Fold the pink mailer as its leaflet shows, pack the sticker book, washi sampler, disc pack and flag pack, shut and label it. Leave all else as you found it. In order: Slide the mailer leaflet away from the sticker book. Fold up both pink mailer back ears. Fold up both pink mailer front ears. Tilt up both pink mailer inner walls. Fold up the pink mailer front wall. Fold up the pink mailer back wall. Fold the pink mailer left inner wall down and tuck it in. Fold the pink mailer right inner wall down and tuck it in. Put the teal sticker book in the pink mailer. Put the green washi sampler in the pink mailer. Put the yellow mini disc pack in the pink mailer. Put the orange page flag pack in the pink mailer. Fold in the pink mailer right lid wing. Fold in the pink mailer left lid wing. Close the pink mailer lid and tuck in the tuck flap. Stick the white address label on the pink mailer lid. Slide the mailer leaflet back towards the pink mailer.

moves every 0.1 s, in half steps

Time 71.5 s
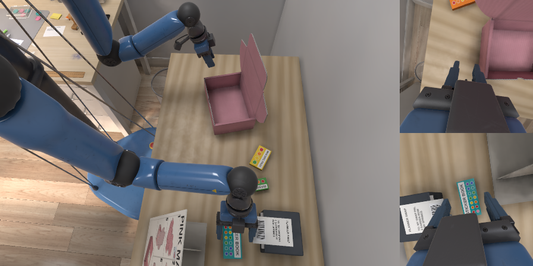C563 R516690264496588453400500508081e440649305 L502683429531595501502500400034e410653417

hold
hold
R498528501500496500500
R497556503500492498500
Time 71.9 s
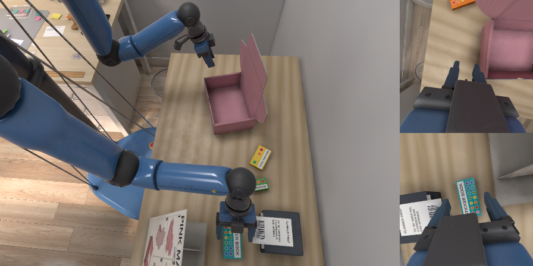C563 R515695264497588453400500506081e439649305 L502683429531595501502500400034e410653417

R497558503500492498500
R500548502500494500500
R500536500
R500524500500500500472
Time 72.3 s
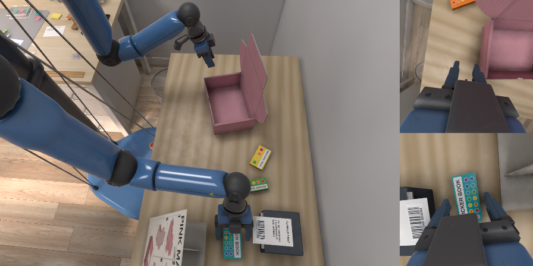C563 R515705264499588453400500502081e437650305 L502683429531595501502500400034e410653417

R500512500
R500504500
hold
hold
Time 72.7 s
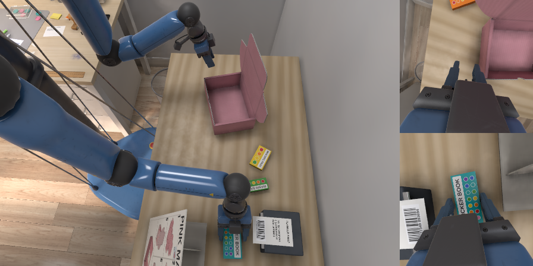C563 R515706264499588453400500503058e437650305 L502683429531595501502500400034e410653417

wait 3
R498500500500500500494
hold
R500500500
hold
R500486502500498500500
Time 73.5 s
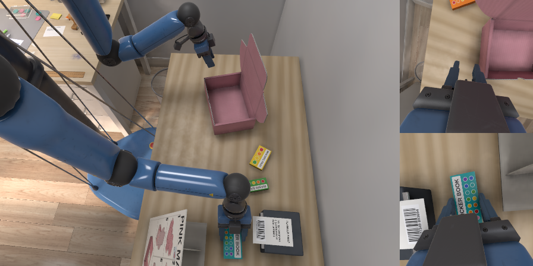C563 R515705264499588453400500502057e437650305 L502683429531595501502500400034e410653417

R501462504502496500500
R500456525502490500500
R501468556504480501500
R502476587506470501500
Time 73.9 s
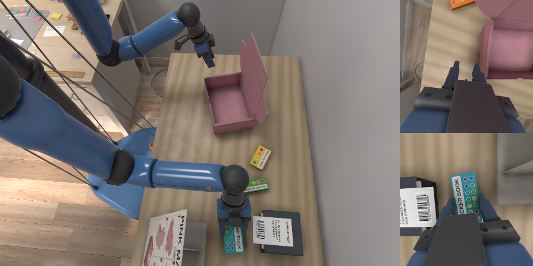C563 R516697273504589456400500491057e433651308 L502683429531595501502500400034e410653417

R502476612508460502500
R501474624507454504500
R503474626507452504500
R502472628506452501500
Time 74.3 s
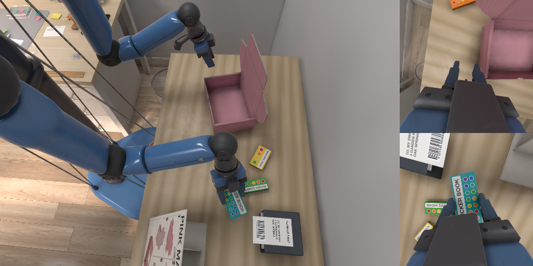C563 R516692297515591462408499461057e429652311 L502683429531595501502500400034e410653417

R500472628506452499500
R500472628504452499500
R502472628502452499500
R501472626500452498500
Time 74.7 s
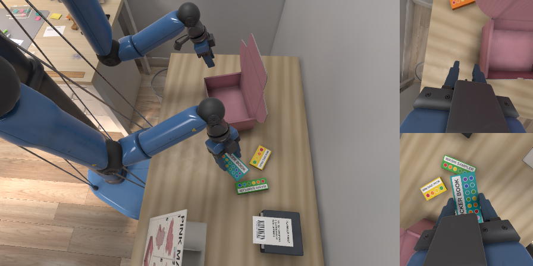C563 R516686325528592472428501431057e427652315 L502683429531595501502500400034e410653417

R500474619500454498500
R500478613500456498500
R499482609499456496500
R499486607499458496500
